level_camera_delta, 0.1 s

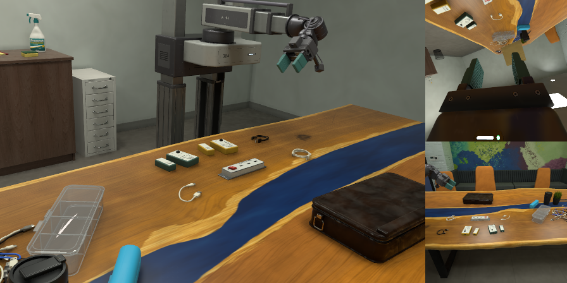R 266 220 1404, -52 64 -57, 61 -18 -77, 56. Base. Camera 545, 2 33 94, 100 -6 0

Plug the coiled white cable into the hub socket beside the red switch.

R560475509492476521500 B500500500
